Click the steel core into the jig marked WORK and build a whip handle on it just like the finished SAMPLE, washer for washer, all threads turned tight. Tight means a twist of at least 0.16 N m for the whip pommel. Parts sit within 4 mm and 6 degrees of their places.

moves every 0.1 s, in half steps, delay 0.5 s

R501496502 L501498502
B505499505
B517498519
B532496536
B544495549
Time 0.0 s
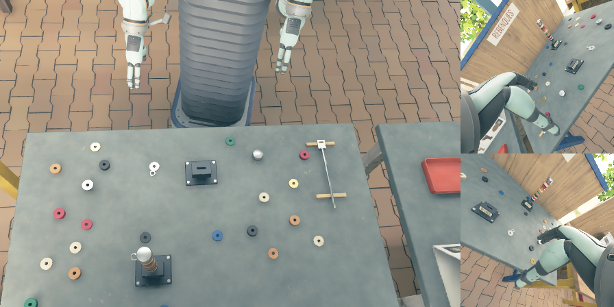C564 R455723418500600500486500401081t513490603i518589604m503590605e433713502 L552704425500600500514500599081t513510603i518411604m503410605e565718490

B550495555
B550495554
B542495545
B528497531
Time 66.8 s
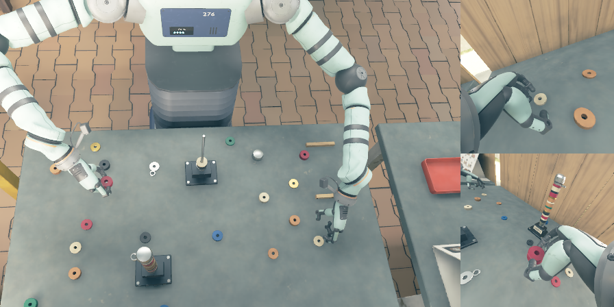C564 R446743346542589519542500409017t514519591i514558592m505538552e367694413 L591775323455588488473500596029t513489591i513432591m505464562e608722424

R583442528500492500500
R583442528500492500500
R584446530499490498500
R581454529499490498500
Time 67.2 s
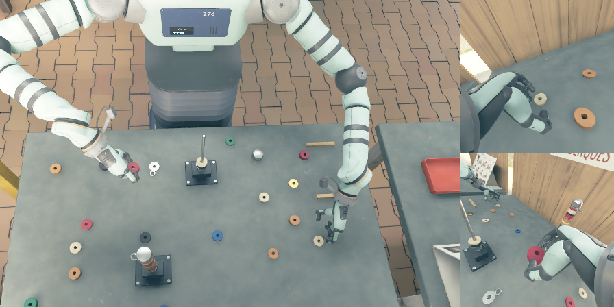C564 R462733351541588522548500412016t514519591i514558592m505538552e372692405 L591775323455588488473500596029t513489591i513432591m505464562e608722424

R575468530500492500500
R566482530500494500500
R550492524499496498500
R531498518499496498500
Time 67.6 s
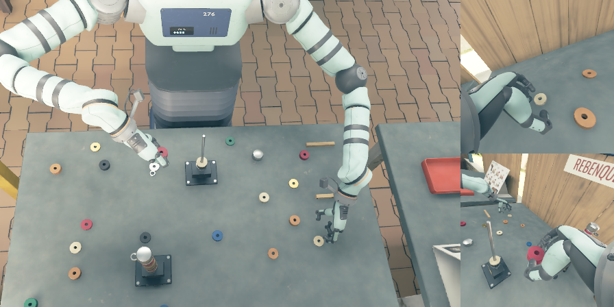C564 R480721357539588525554500416016t514519591i514558592m505538552e382689395 L591775323455588488473500596029t513489591i513432591m505464562e608722424

R514498511
hold
hold
hold
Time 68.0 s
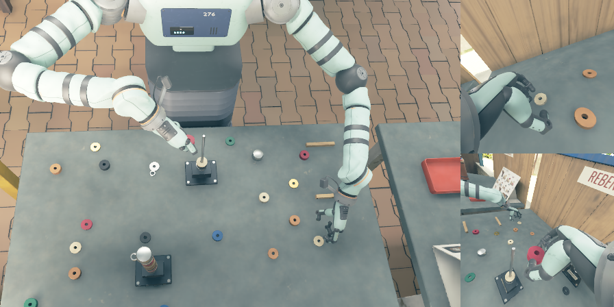C564 R495717363538589527558500418016t514519591i514558592m505538552e392688387 L591775323455588488473500596029t513489591i513432591m505464562e608722424

hold
hold
R496498502
hold
hold
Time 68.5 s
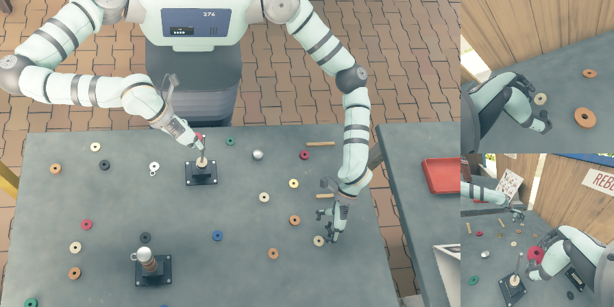C564 R497717364538588527559500419017t514519591i514558592m505538552e394688386 L591775323455588488473500596029t513489591i513432591m505464562e608722424

hold
R506498508 L499508485t500498500i500501500
R514498515 L500520469t500495499i500505499m500500499
R517498516 L499524467t500498500i500502500m499500500
R519498515 L498524474t501495499i501505499m500500498
R516502514 L497522486t500501501i500499501m500500501
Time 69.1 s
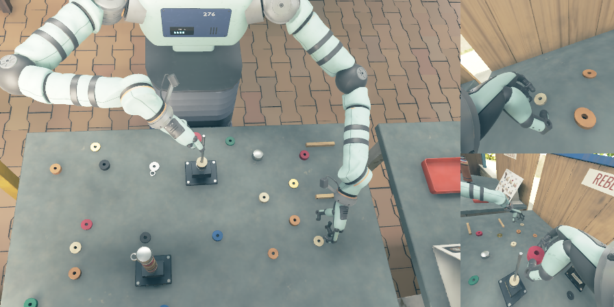C564 R496717364538588527559500419017t514519591i514558592m505538552e393688386 L591775323455588488473500596029t513489591i513432591m505464562e608722424

R511504513 L498520496t500501500
R504504509 L499508503m500500501
R501504506 L497500504
R500506504 Lt500501500
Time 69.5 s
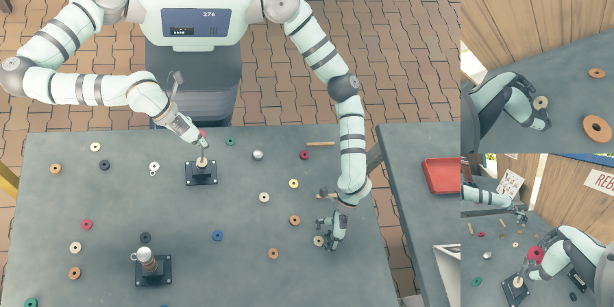C564 R500717367538588527559500419017t514519591i514558592m505538552e396688384 L592781317454588488474499597024t513486590i513435591m505464562e600725416

R499506503
R498508501
R498508501
hold
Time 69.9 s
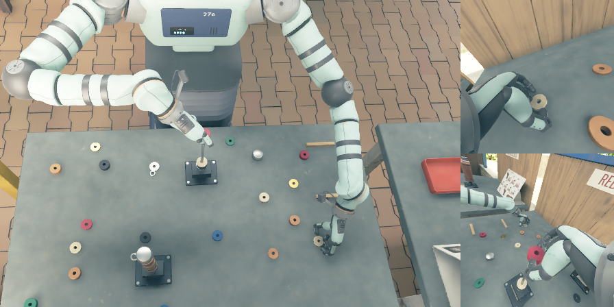C564 R502719368538588527559500419017t514519591i514558592m505538552e398689383 L592784316454588488474500596025t513487590i513434592m505464563e598727415

R499500503
hold
hold
R499516503 L499500503
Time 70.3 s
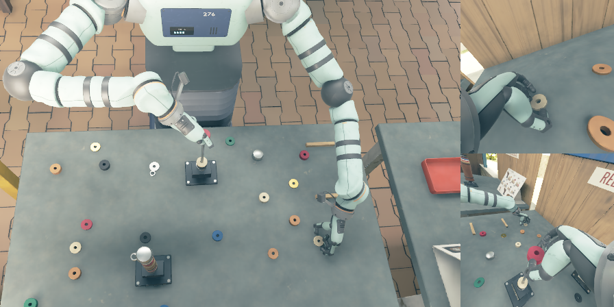C564 R502721368538588527559500419017t514519591i514558592m505538552e398690383 L591784316455588488474500596026t513487590i513434592m505464562e598727415

R498538501 L499506503t500498500i500503500
R498560501 Lt500496500i500505500
R499574503 L496500502
R501586502 Li501505500
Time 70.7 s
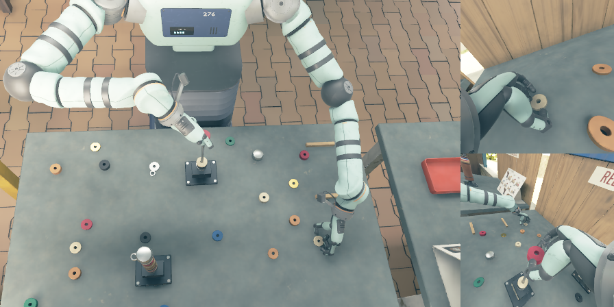C564 R502721368538588527559500419017t514519591i514558592m505538552e398691383 L591784316455588488473500596026t513487590i513434592m505464562e598727415

R500592500 Lt501498500i501505500
R498584501
R499572503 Lt500498500
R498554501500502500500 Li500503499
